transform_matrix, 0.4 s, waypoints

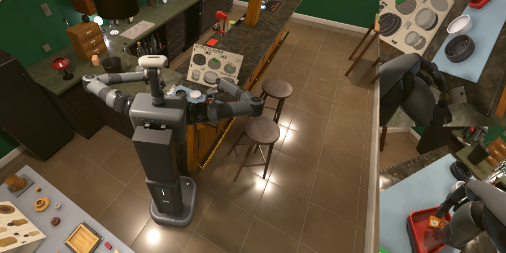R 474 -257 46, -1 1 -100, 23 97 1, 6, tips 16 31 123, 25 61 124, 6 45 63, -14 43 56. L 535 152 69, 2 -4 -100, -54 84 -4, 4, tips 17 -30 108, 25 -56 109, 6 -45 65, -13 -42 58. Base. Camera -642 -262 1131, 61 9 -78, 14 -99 0
right matrix: -0.973 0.233 -0.005 0.474 0.233 0.973 0.007 -0.257 0.007 0.005 -1.000 0.046; gripper: 0.006; thumb: 0.016 0.031 0.123; index: 0.025 0.061 0.124; middle: 0.006 0.045 0.063; ring: -0.014 0.043 0.056
left matrix: -0.839 -0.544 0.023 0.535 -0.545 0.838 -0.036 0.152 0.001 -0.042 -0.999 0.069; gripper: 0.004; thumb: 0.017 -0.030 0.108; index: 0.025 -0.056 0.109; middle: 0.006 -0.045 0.065; ring: -0.013 -0.042 0.058
base: 0.000 0.000 0.000

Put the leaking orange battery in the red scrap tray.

right matrix: -0.972 0.234 -0.004 0.475 0.234 0.972 0.007 -0.256 0.005 0.005 -1.000 0.025; gripper: 0.000; thumb: 0.019 0.040 0.121; index: 0.024 0.052 0.121; ring: -0.013 0.043 0.056
left matrix: -0.839 -0.544 0.022 0.536 -0.545 0.838 -0.036 0.152 0.001 -0.042 -0.999 0.068; gripper: 0.000; thumb: 0.019 -0.035 0.106; index: 0.025 -0.052 0.107; ring: -0.013 -0.042 0.057
